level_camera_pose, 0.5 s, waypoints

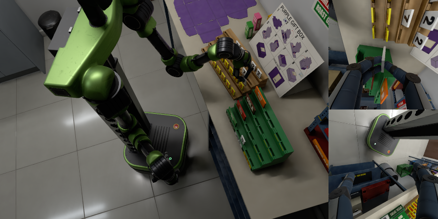R -162 1285 313, -8 87 49, -37 -48 79, 126, tips 0 -75 146, 12 74 147, -12 74 147. L 232 1158 726, 17 95 -25, 93 -7 36, 1, tips 0 9 145, 12 -10 146, -12 -9 147. Base. Camera 2210, -13 89 44, 99 15 0
R460821328492587549463452579126t500500500i500500500m500500500 L558789431517595475593493536001t500500500i500500500m500500500 B500500500

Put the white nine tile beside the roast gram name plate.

R460821328492587549463452580126 L547786395510594467596499527000t500487494i500510496m500511496
